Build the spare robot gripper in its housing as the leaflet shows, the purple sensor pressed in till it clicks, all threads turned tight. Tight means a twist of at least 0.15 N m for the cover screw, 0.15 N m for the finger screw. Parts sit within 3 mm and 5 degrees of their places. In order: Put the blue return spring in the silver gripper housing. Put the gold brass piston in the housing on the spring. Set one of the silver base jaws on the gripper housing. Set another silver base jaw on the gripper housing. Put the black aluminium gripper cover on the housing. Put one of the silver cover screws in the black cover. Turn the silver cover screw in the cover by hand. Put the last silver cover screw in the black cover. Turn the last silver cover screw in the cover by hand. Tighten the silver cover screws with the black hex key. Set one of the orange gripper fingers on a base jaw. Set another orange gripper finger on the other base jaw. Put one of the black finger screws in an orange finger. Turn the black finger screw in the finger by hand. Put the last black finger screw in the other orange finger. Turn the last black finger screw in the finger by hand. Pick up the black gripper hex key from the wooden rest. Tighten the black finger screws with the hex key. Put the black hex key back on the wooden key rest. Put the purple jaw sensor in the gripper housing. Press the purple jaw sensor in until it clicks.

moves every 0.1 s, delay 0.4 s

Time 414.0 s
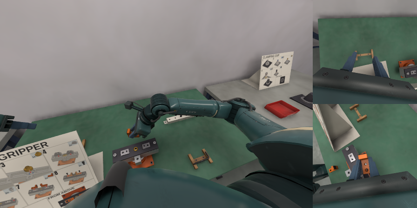C543 R481610310445584496491500600021e585575314 L382586306501587550600499499047e371539204 E483543

R503510497500495499500
R501506499500497500500
R500502500
hold
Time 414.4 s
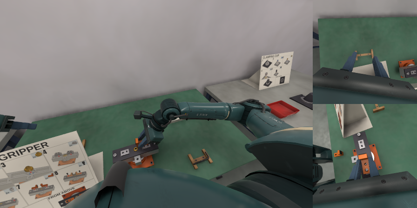C543 R488615304447584485472500596021e591574311 L382586306501587550600499499047e371539204 E483543

hold
R501500501
R502500502500500499500
R503500503
